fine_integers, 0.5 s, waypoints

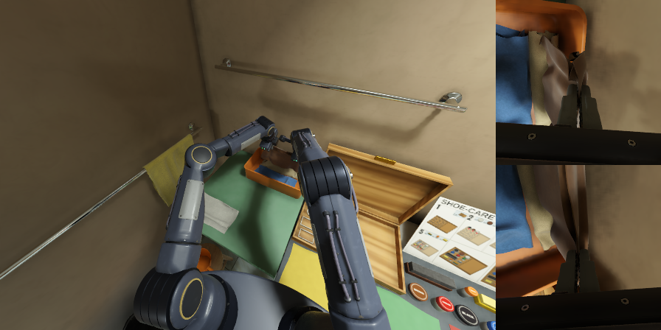R 720 -73 171, 51 -14 -85, 82 -22 53, 3. L 765 79 171, 51 -14 -85, 82 -23 53, 3. Base. Head 15 45. Camera 54 22 736, 68 18 -71, 26 -97 0
72003,-7286,17086,21107,16192,4661,280,76493,7916,17091,21173,16118,4696,300,0,0,0,2602,7865

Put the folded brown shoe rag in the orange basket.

66252,-5766,10466,23341,17846,2215,0,70812,9573,10467,23310,17827,2268,0,-18,4,0,2631,7861
